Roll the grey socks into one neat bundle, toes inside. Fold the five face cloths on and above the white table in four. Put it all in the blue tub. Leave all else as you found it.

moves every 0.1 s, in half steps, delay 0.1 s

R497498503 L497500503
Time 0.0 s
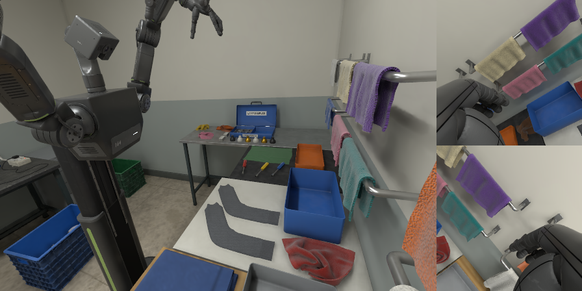C522 R486476349500600500598500482080t513490603i518589604m503590605r489590602l476588586e398469348 L493473452500600500402500518080t513510603i518411604m503410605r489410602l476412586e425460510

B502504498
B506514491
B512526482
B518538475
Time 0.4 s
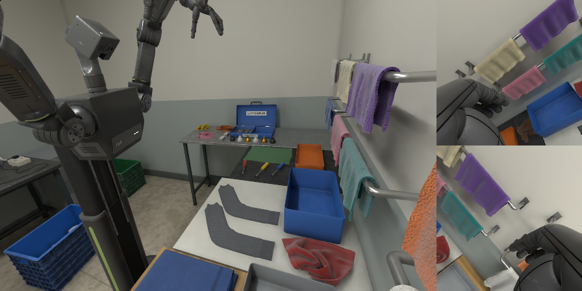C522 R485476349500600501598500480080t513490603i518589604m503590605r489590602l476588586e398469350 L494473452500600501402500520080t513510603i518411604m503410605r489410602l476412586e427460512

L509502518 B522547470
B525552466
B526554464
B525552466
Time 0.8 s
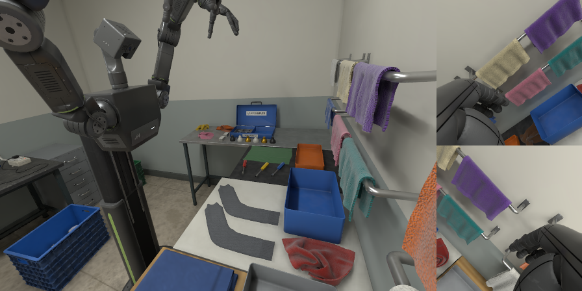C522 R491476361500600500596500471080t513490603i518589604m503590605r489590602l476588586e403468366 L510473462500600500404500529080t513510603i518411604m503410605r489410602l476412586e446460524

B522546469
B518537475
B512526482
B506513491
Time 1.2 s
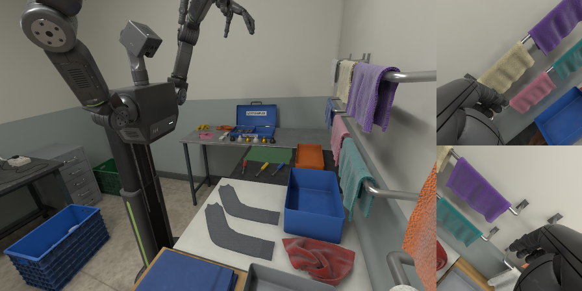C522 R496476367499600500593500463080t513490603i518589604m503590605r489590602l476588586e408469381 L524473466500600500407500537080t513510603i518411604m503410605r489410602l476412586e466460535

hold
hold
hold
hold
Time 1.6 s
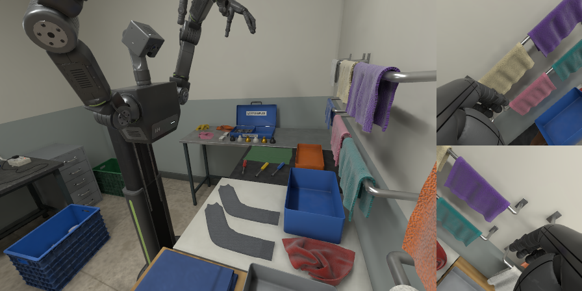C522 R495476366500600500592500462080t513490603i518589604m503590605r489590602l476588586e409469383 L523473465500600500408500538080t513510603i518411604m503410605r489410602l476412586e469460536

hold
hold
hold
hold
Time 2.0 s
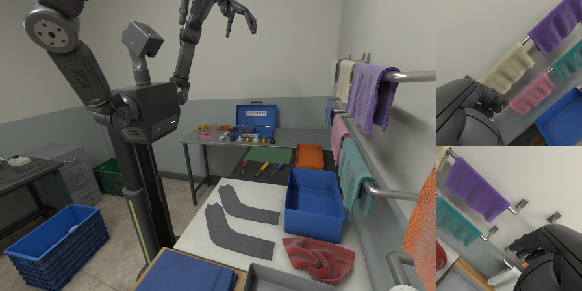C522 R496476367500600500593500462080t513490603i518589604m503590605r489590602l476588586e410469383 L524473466500600500408500538080t513510603i518411604m503410605r489410602l476412586e470460536

hold
hold
hold
hold
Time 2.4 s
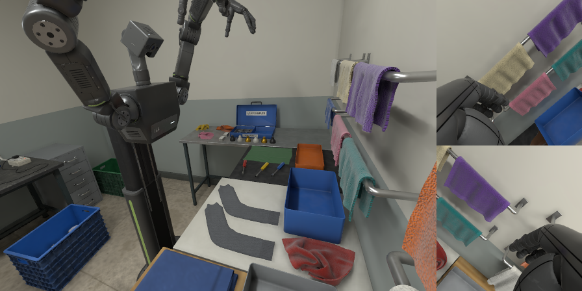C522 R495476367500600500592500462080t513490603i518589604m503590605r489590602l476588586e409469383 L523473466500600500408500538080t513510603i518411604m503410605r489410602l476412586e470460536

hold
hold
R491498496499500498500
R479496485501500496500
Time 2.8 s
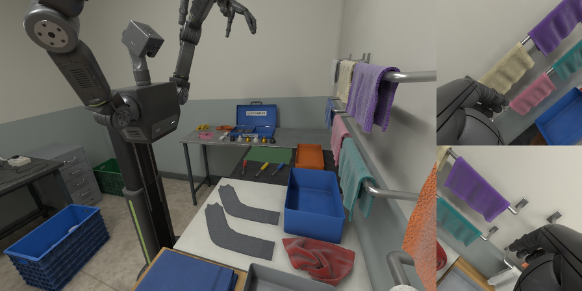C522 R496476367500600500593500462080t513490603i518589604m503590605r489590602l476588586e409469383 L524473466500600500408500538080t513510603i518411604m503410605r489410602l476412586e470460536

R462496467502500491500
R442498447503500489500e447520471
R424504427506500484500e426532462
R409514415507498479500e409548454
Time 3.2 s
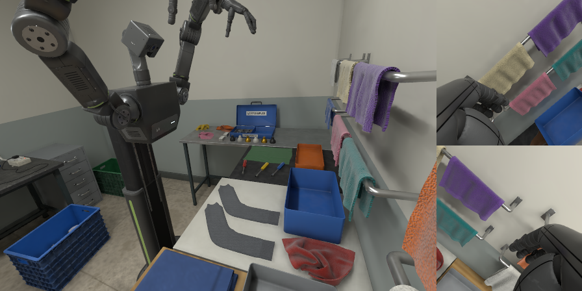C522 R490475361504600501592496462080t513490603i518589604m503590605r489590602l476588586e404471380 L524473466500600500408500538080t513510603i518411604m503410605r489410602l476412586e470460536

R401528409509496473500e396568445
R399548409511490470500e392592438
R408568419513484465500e395616435
R428588439514476461500e410642433
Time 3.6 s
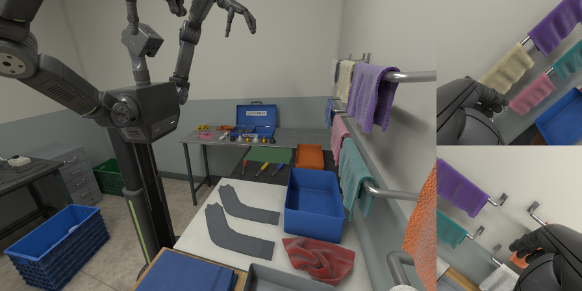C522 R475480346519598507592484464080t513490603i518589604m503590605r489590602l476588586e388480372 L524473466500600500408500538080t513510603i518411604m503410605r489410602l476412586e470460536

R460604465513468457500e430666434
R501626496513462457500e467684432
R557682518521466470500e508694436
R612786538531478498500e548704446
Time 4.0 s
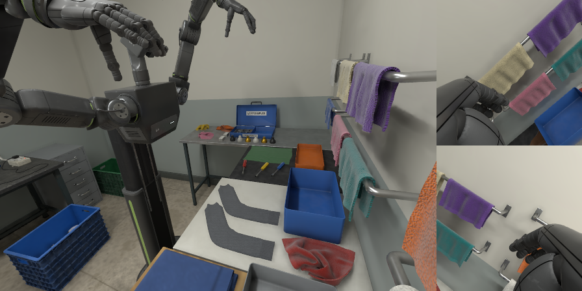C522 R469498340540590520591465478080t513490603i518589604m503590605r489590602l476588586e375505361 L523473465500600500408500538080t513510603i518411604m503410605r489410602l476412586e470460536

R637888564539494531500e573712464
R627928594535506555500e588712487
R603898621523510564500
R586832643505510563500
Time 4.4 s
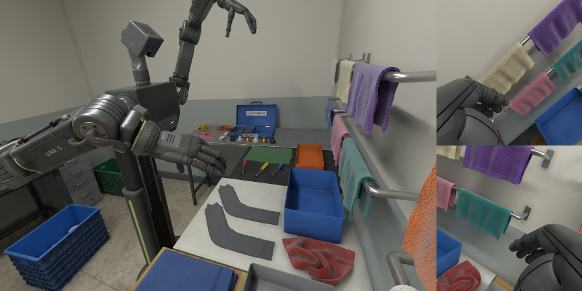C522 R489557349525589539596484475080t513490603i518589604m503590605r489590602l476588586e384539354 L524473465500600500408500538080t513510603i518411604m503410605r489410602l476412586e470460536

R581766661488504557500e627634532
R584710672475500546500e637608540
R585660676467496532500e639586547
R583618670461494517500e634564551
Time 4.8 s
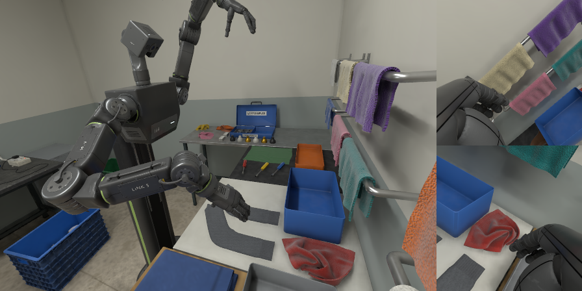C522 R502600374498594535596512474080t513490603i518589604m503590605r489590602l476588586e403563358 L524473466500600500408500538080t513510603i518411604m503410605r489410602l476412586e470460537

R576580660458494505500e624546554
R566550644460492496500e611530551
R555526626464492489500e596520549
R545512606470492487500e580512543
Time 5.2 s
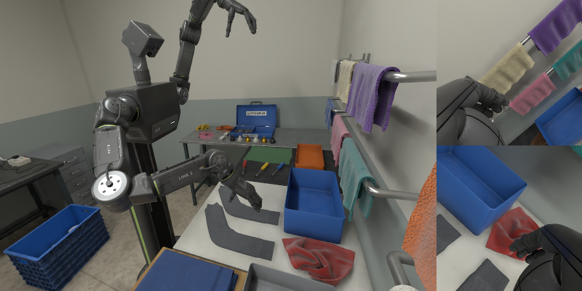C522 R514614399493599514596510476080t513490603i518589604m503590605r489590602l476588586e424572366 L524473466500600500408500538080t513510603i518411604m503410605r489410602l476412586e470460536

R533502582478494487500e561506533
R521498556485496490500e542502524
R513498532
hold
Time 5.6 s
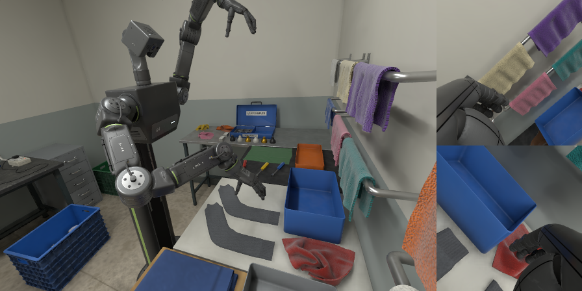C522 R520615411499600501598501478080t513490603i518589604m503590605r489590602l476588586e434573372 L524473466500600500408500538080t513510603i518411604m503410605r489410602l476412586e470460536

hold
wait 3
R496498501
hold
hold
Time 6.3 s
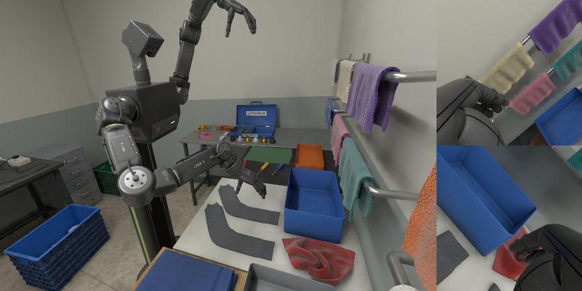C522 R521615412500600500598500478080t513490603i518589604m503590605r489590602l476588586e436574373 L524473466500600500408500538080t513510603i518411604m503410605r489410602l476412586e470460536

R496498501
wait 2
R499498502t500501500i500499500m500499500r500499500l500499500 L497514503500502500500t500499500i500501500m500501500r500501500l500501500
R501500504t500506501i500494501m500493500r500493500l500495503 L497532505500506500500t500494501i500506501m500507500r500507500l500505503e518512522
R504502507t500511501i500488501m500488500r500488500l500492504 L500558506500510500500t500489501i500512501m500512500r500512500l500508504e529522540
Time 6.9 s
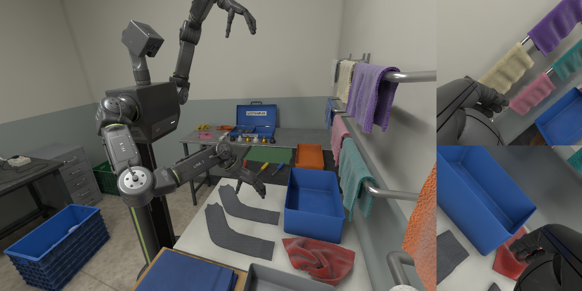C522 R520615412500600500598500478080t513490603i518588605m503589605r489589602l476587586e435574373 L524474466500600500408500539080t513510603i518412605m503411605r489411602l476413586e470460537

R505504509500502500500t500515501i500486501m500488500r500488500 L501578510500514500500t500485501i500514501m500512500r500512500e536528548
R507506511t500513500i500488500m500488500r500488500l501493503 L501596512500518500500t500487500i500512500m500512500r500512500l501507503e547538558
R508508512500504500500t500505500i500499500m500496500r500494500l501494502 L499608513500520500500t500495500i500501500m500504500r500506500l501506502e558548561
R508510512t500512500i500494500m500495500r500493500l500491502 L497614511500520500500t500488500i500506500m500505500r500507500l500509502e562554560
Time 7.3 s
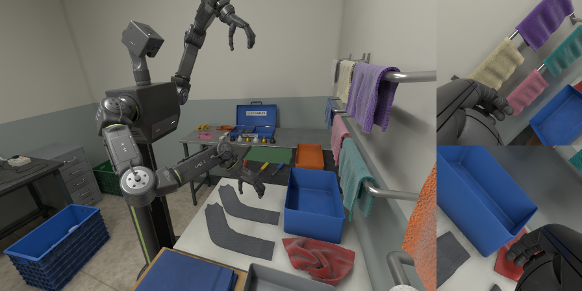C522 R521616413500600500597500478055t513506605i518572606m503574605r490574602l477578590e437574374 L524487467500600501411500546054t513494605i518428606m503426605r490426602l477422590e475463544

R508510512t500503500i500498500m500498500r500498500l500495501 L497618511498520501500t500497500i500502500m500502500r500502500l500505501e563560556
R508512512498502499500t500503500i500496500m500495500r500496500l500496500 L495618512498520501500t500497500i500504500m500505500r500504500l500504500e559564550
R508512512499504498500t500505500i500498500m500498500r500498500 L495620512500522500500t500495500i500502500m500502500e560568546
R509512512500504500500t501522496i500489499m500494499 L495618512500522500500t501478496i500511499m500506499e557570541
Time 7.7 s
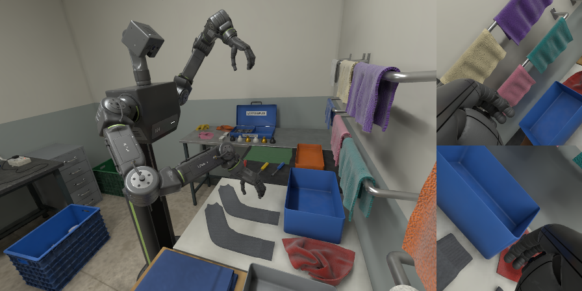C522 R523617415500600500597500476046t513511605i518570606m503570605r490570602l477571592e438575376 L524506469500600500417500555046t513489605i518430606m503430605r490430602l477429592e484472554

R509514512t500503500i500498500m500499500 L495618512500522500500t500497500i500502500m500501500
R509514512500502500500t500493500i500501500m500499500 L492618510500522500500t500507500i500499500m500501500
R509514512500502500500 L492618510500520500500
R509514512500504500500 L490618511501520502500e529550523
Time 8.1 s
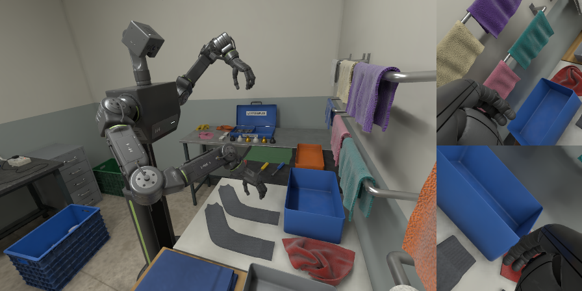C522 R525620417500600500597500475039t513515604i518567606m503568605r490569602l477570592e440577378 L524526471501600500424500565039t513485604i518433606m503432605r490431602l477430592e492483560

R509516512 L490616509499522502500e526548520
R509516512 L490616509498522501500e525548516
R509518512499504498500 L490616509500522500500e531560516
R509518512 L490616509500520500500e535568513
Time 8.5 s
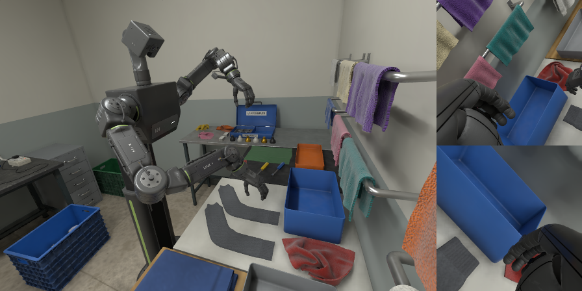C522 R527623419500600500596500473044t513511604i518568606m503568605r490569602l477570592e442578381 L523545472500600500432500574044t513489604i518432606m503432605r490432602l477430592e496491564

R509518512500504500500 L488616509500520500500e534572512
R509518512 L488614509500520500500e534580510
R509518512500502500500 L488614508500522500500
R509518512500504500500 L486614508500520500500
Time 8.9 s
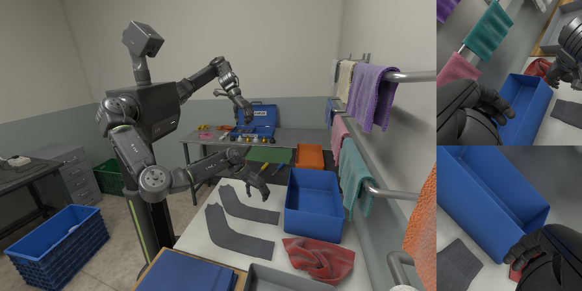C522 R529626421500600500596500471044t513511604i518568606m503568605r490569602l477570592e443579384 L522563473500600500441500581044t513489604i518432606m503432605r490432602l477430592e502502566

R511518510 L484614509500520500500e522578506
R511520511499504498500 L480614510500518500500
R511520511499504498500 L478614512500518500500
R511522511 L475614513500518500500
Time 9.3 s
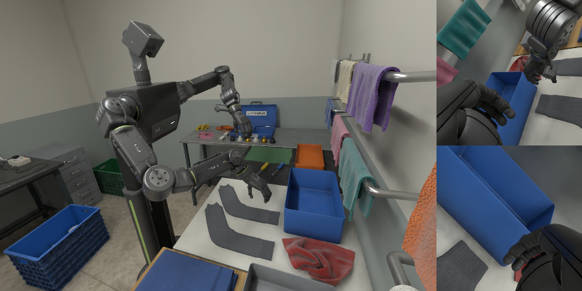C522 R531629423500600500595500469044t513511604i518568606m503568605r490569602l477570592e445581387 L520582475500600500451499587044t513489604i518432606m503432605r490432602l477430592e506514567

R511524511500504500500 L471612514498518501500e507576504
R511524510500504500500 L465612516498518501500
R511526511500504500500 L463612516500518500500
R511526510500504500500 L460612519500518500500
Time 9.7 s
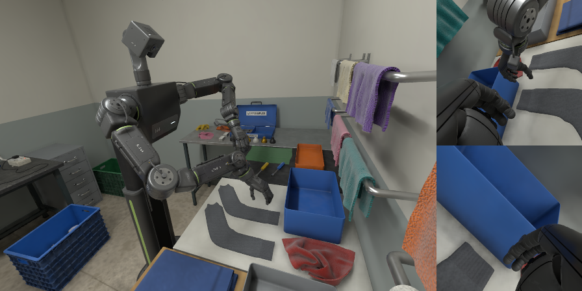C522 R533633425500600500594500467044t513511604i518568606m503568605r490569602l477570592e447582390 L516601477500600500460500591044t513489604i518432606m503432605r490432602l477430592e507526568

R511528511500504500500 L457610518500518500500
R513528511 L453610519499516498500
R513530511500504500500 L451610519499516498500
R513530511 L449610520500518500500
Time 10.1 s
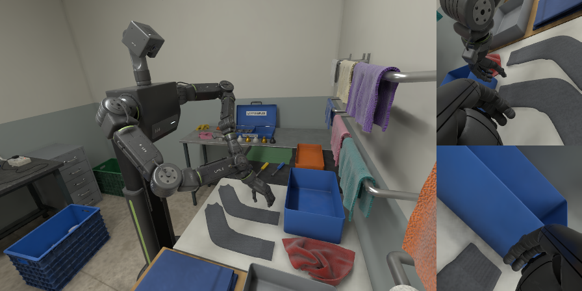C522 R536638427499600500594501465044t513511604i518568606m503568605r490569602l477570592e449583394 L510619480500600500469500595044t513489604i518432606m503432605r490432602l477430592e507537568

R513530509499504498500 L449608520500518500500e493564489
R511530510499504498500 L451602519500516500500e492560488
R511528510 L453594519500514500500
R508522506 L460576515500512500500
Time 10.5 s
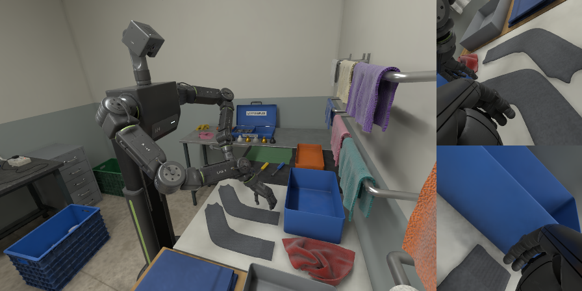C522 R538643428500600500593500463044t513511604i518568606m503568605r490569602l477570592e451584399 L502636483500600500478500597044t513489604i518432606m503432605r490432602l477430592e506548567

R505516505500502500500 L468558511500510500500
R502510501 L479536508
hold
hold
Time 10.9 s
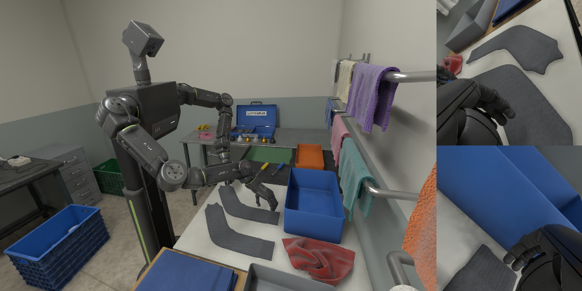C522 R539646429499600500593500462044t513511604i518568606m503568605r490569602l477570592e452584402 L498645485500600500483500598044t513489604i518432606m503432605r490432602l477430592e504555566

R498498501
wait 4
L497498497
hold
hold
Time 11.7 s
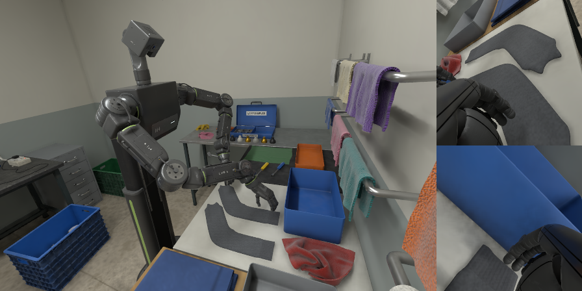C522 R539646429500600500593500462044t513511604i518568606m503568605r490569602l477570592e452584403 L497646485500600500483500599044t513489604i518432606m503432605r490432602l477430592e504555566

L496498499
hold
hold
hold
R498506499499500498500 L499506498
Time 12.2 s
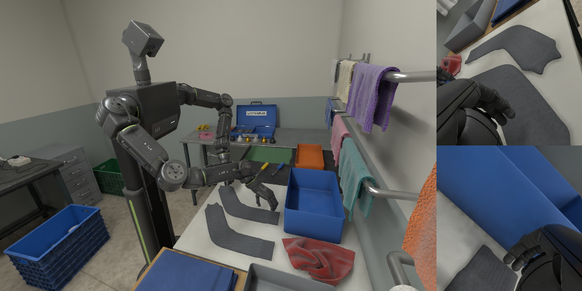C522 R539646429500600500593500462044t513511604i518568606m503568605r490569602l477570592e452584403 L497646485500600500483500599044t513489604i518432606m503432605r490432602l477430592e504555566

R498516501 L499516496498500499500
R498528501499500496500 L500528494
R498536501 L500536492496502499500
R496536501498500494500 L500536492496500499500
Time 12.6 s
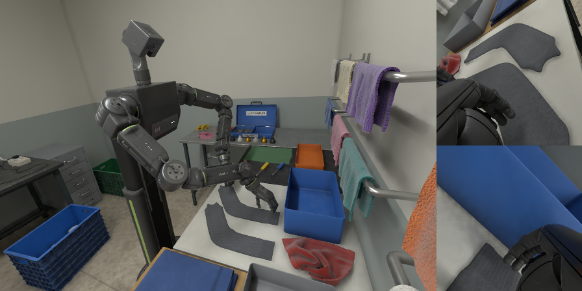C522 R540649429501600499593499462044t513511604i518568606m503568605r490569602l477570592e452585404 L498649485500600499483501599044t513489604i518432606m503432605r490432602l477430592e503557565

R496534501 L500534494496500499500
R496526501 L499526496
R498520501 L498520499
R498516499 L498516499
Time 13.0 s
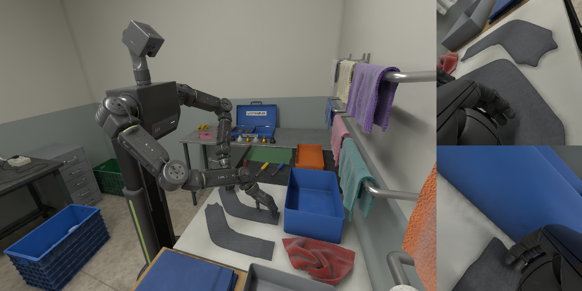C522 R540654430503600499593497462044t513511604i518568606m503568605r490569602l477570592e452587407 L498654484500600497483503599044t513489604i518432606m503432605r490432602l477430592e502562564

R498512499 L498512499
L498508499
R498504501
hold
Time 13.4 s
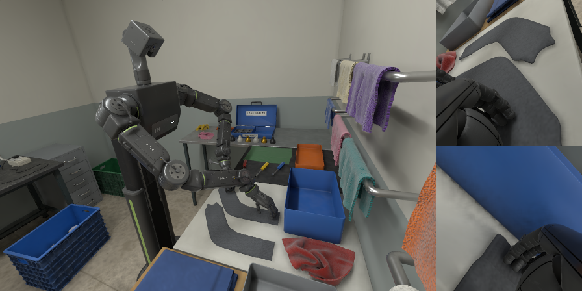C522 R540656430503600499593497462044t513511604i518568606m503568605r490569602l477570592e452587408 L498656484500600497483503599044t513489604i518432606m503432605r490432602l477430592e501564564

hold
hold
L498502499
R498500499
R498502499 L498504499
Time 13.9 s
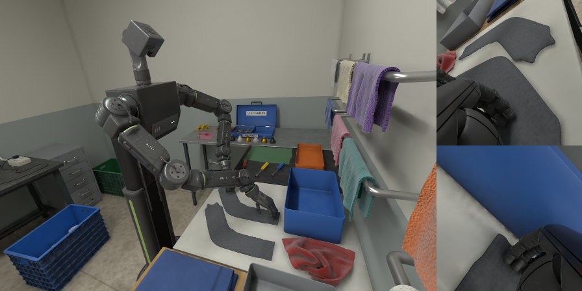C522 R540657430503600499593497462044t513511604i518568606m503568605r490569602l477570592e452587408 L498656484500600497483503599044t513489604i518432606m503432605r490432602l477430592e501564564

L498504501
hold
R498502499
hold
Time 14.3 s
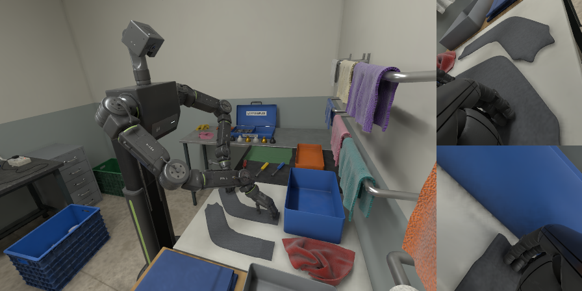C522 R540657430503600499593497462044t513511604i518568606m503568605r490569602l477570592e452587409 L498657484500600497483503599044t513489604i518432606m503432605r490432602l477430592e501564563

hold
R494502500t500505500i500495500m500495500r500495500l500495500 L498502494t500495500i500505500m500505500r500505500l500505500
R490502503 L500502492
R486502504t500505500i500495500m500495500r500495500l500495500 L501502487i500505500m500505500r500505500l500505500
R486502504t500505500i500494500m500495500r500495500l500495500e495502491 L501502487t500495500i500506500m500505500r500505500l500505500
R486502502i500494500m500495500r500495500l500495500 L501502487i500506500m500505500r500505500l500505500
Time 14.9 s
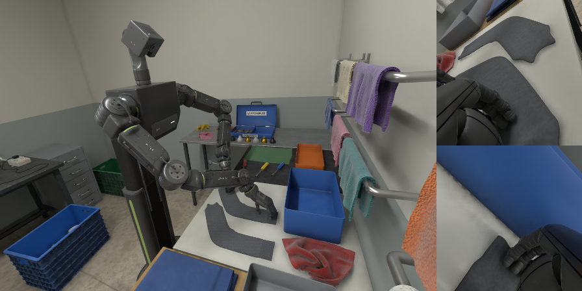C522 R539657430503600499593497462036t512514604i518563606m503563605r490564602l477565592e452587408 L498657483500600497483503599037t513487604i518437606m503437605r490436602l477435592e501564563

R488502501t500503500i500494500m500495500r500495500l500495500 L501502487t500496500i500506500m500505500r500505500l500505500
R488502501t500503500i500494500m500495500r500495500l500495500 L501502489t500496500i500506500m500505500r500505500l500505500
R488502501t500503500i500494499m500495500r500495500l500495500 L500502492t500496500i500506500m500505500r500505500l500505500
R490502501i500494500m500495500r500495500l500495500 L500502492t500495500i500506500m500504500r500505500l500505500
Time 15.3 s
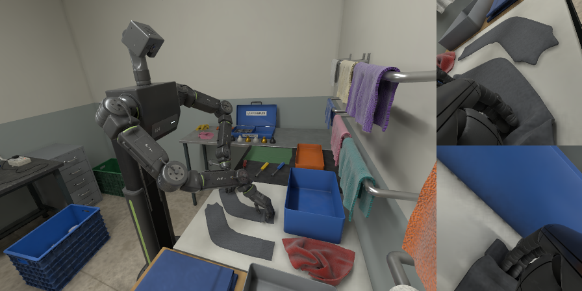C522 R537657431503600499593497462024t512520604i518556606m504557605r490558602l477559592e451588407 L498657481500600497483503599027t512484604i518444606m504443605r490442602l477441592e502565561

R492502500t500502501i500494500m500495500r500495500l500495500 Lt500495500i500506499m500505500r500505500l500505500
R494502500t500502501m500495500r500495500l500495500 L498502494t500495500i500507499m500504500r500505500l500505500
R494502500t500503501i500494500m500495500r500495500l500495500 Lt500495500i500506500m500504500r500505500l500505500
Rt500504500i500494500m500495500r500494500l500495500 Lt501494500m500505500r500505500l500505500
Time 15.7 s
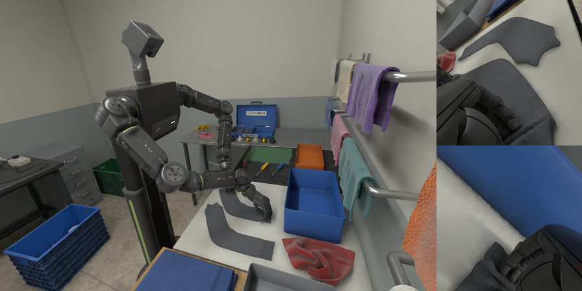C522 R536657431503600499593497462014t513524604i518550606m504551605r490552602l477553592e450588406 L499657480500600497483503599017t512479604i518451605m504449605r490448602l477447592e503565560

Rt500505500i500494500m500495500r500494500l500495500 Lt501494500i500505500r500505500l500505500
Rt500506500i500493499m500495500r500494500l500495500 Lt501494500i500506499m500505500r500505500l500505500
R498502499t500506500i500493498m500495500r500494500l500495500 Lt500494500i500506499m500505500r500506500l500505500
Rt500506500m500495500r500494500l500495500 Lt500494500i500506498m500505500r500506500l500505500
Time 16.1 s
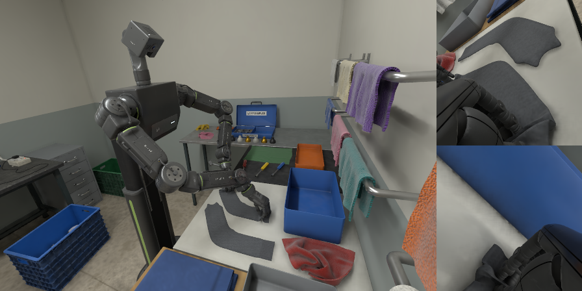C522 R536657431503600499593497462004t513528605i518544606m504545605r490545603l476547592e450588406 L498657480500600497483503599006t513474605i518456606m504454605r490454602l477453592e503565560

Rt500503500m500495500r500495499l500495500 Lt500493500m500505500r500506500l500505500
Rt500505499i499498499m500499499 Lt500495500m500505500
Rt502522491i498489495m500494496 Lt501487496i499505498m500503498
R498504499t505537481i497480490m501490494l501499500 Lt504470486i498514493m501508495
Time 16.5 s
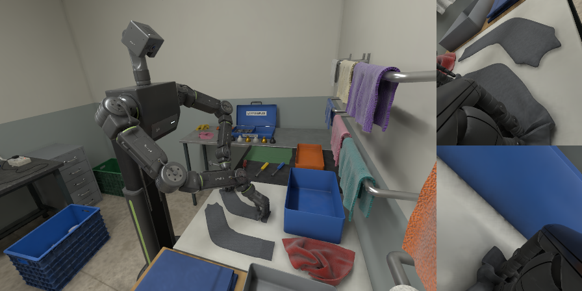C522 R536656431503600499593497462001t512528606i518542605m503542606r489539602l476541592e450588406 L498656480500600497483503599001t512472606i518458605m503458606r489461603l476459592e503565560

Rt508545470i497474485m501486492 Lt507457474i497523488m501512493
Lt508455470i497525485m501513492
hold
Li497525485m501513492
